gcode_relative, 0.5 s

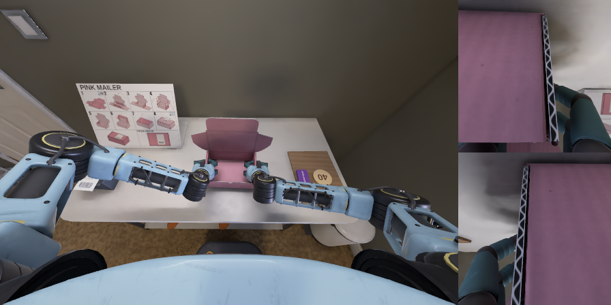R 459 -110 46, 73 -2 -68, 3 100 0, 6, tips 19 -14 129, 19 8 128, -19 7 128, -19 -14 129. L 465 96 48, 73 -2 -68, 2 100 0, 6, tips 18 12 129, 19 -10 128, -19 -10 129, -19 11 129. Base. Head 0 55. Camera 125 0 636, 57 0 -82, 0 -100 0

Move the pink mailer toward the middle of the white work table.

T1 G91 G1 X29.0 Y5.0 Z0.2 A0.0 B0.0 C0.2 S0.0
T1 M100 (thumb) 0.1 -3.6 2.2
T1 M100 (index) 0.0 3.6 2.1
T1 M100 (middle) 0.0 3.0 2.4
T1 M100 (ring) 0.0 -4.7 2.6
T2 G91 G1 X28.0 Y3.3 Z0.1 A0.0 B0.0 C0.3 S0.0
